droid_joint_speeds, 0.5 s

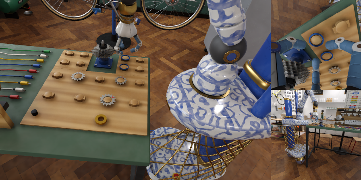R joints 14 24 -29 117 18 42 -163, 375 -246 917, 1 0 -100, -33 94 0, 47, tips 0 -32 133, 27 16 132, -27 16 133. Torso joints 530. Base. Camera 460 484 1401, -15 -69 -71, -99 13 8

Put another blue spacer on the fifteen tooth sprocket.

[0.31, 0.10, 0.36, 0.05, -0.10, -0.22, 0.08, 0.67, 0.000, 0.000, 0.000, 0.000, 0.000, 0.000, 0.000, 0.000, 0.000, 0.001, 0.000, 0.000, 0.000]
